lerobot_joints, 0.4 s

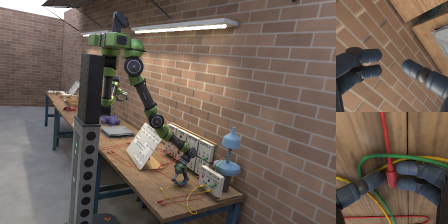R joints 21 23 35 -21 -94 -11, 433 -420 2, -1 -18 -98, 100 -1 -1, 14, tips 0 -18 129, 12 13 131, -12 13 131. L joints 59 -4 140 0 -105 -91, 359 504 420, 75 -1 -66, -48 69 -55, 24, tips 0 21 130, 12 -20 131, -12 -20 131. Torso joints 822. Base. Camera -576 -1691 808, 54 82 -19, 84 -52 13
{"right_j1.pos": 20.7, "right_j2.pos": 23.4, "right_j3.pos": 34.6, "right_j4.pos": -20.6, "right_j5.pos": -94.5, "right_j6.pos": -11.5, "right_grip.pos": 11, "right_thumb_x.pos": 0.0, "right_thumb_y.pos": -18.2, "right_thumb_z.pos": 129.1, "right_index_x.pos": 11.5, "right_index_y.pos": 13.1, "right_index_z.pos": 130.9, "right_middle_x.pos": -11.5, "right_middle_y.pos": 12.7, "right_middle_z.pos": 130.8, "left_j1.pos": 58.6, "left_j2.pos": -4.2, "left_j3.pos": 139.9, "left_j4.pos": 0.2, "left_j5.pos": -104.8, "left_j6.pos": -90.6, "left_grip.pos": 19, "left_thumb_x.pos": 0.0, "left_thumb_y.pos": 20.9, "left_thumb_z.pos": 129.5, "left_index_x.pos": 11.5, "left_index_y.pos": -20.4, "left_index_z.pos": 130.6, "left_middle_x.pos": -11.5, "left_middle_y.pos": -19.6, "left_middle_z.pos": 131.0, "t1.pos": 822.2, "forward.pos": 0.0, "left.pos": 0.0, "turn_left.pos": 0.0}

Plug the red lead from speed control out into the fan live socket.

{"right_j1.pos": 20.6, "right_j2.pos": 23.5, "right_j3.pos": 34.0, "right_j4.pos": -20.6, "right_j5.pos": -93.8, "right_j6.pos": -11.3, "right_grip.pos": 5, "right_thumb_x.pos": 0.0, "right_thumb_y.pos": -18.4, "right_thumb_z.pos": 130.3, "right_index_x.pos": 11.5, "right_index_y.pos": 4.7, "right_index_z.pos": 130.1, "right_middle_x.pos": -11.5, "right_middle_y.pos": 4.8, "right_middle_z.pos": 130.0, "left_j1.pos": 58.5, "left_j2.pos": -4.2, "left_j3.pos": 139.9, "left_j4.pos": 0.1, "left_j5.pos": -104.9, "left_j6.pos": -90.5, "left_grip.pos": 19, "left_thumb_x.pos": 0.0, "left_thumb_y.pos": 20.8, "left_thumb_z.pos": 129.6, "left_index_x.pos": 11.5, "left_index_y.pos": -20.9, "left_index_z.pos": 130.7, "left_middle_x.pos": -11.5, "left_middle_y.pos": -19.5, "left_middle_z.pos": 131.0, "t1.pos": 822.0, "forward.pos": -0.1, "left.pos": -0.2, "turn_left.pos": 0.0}
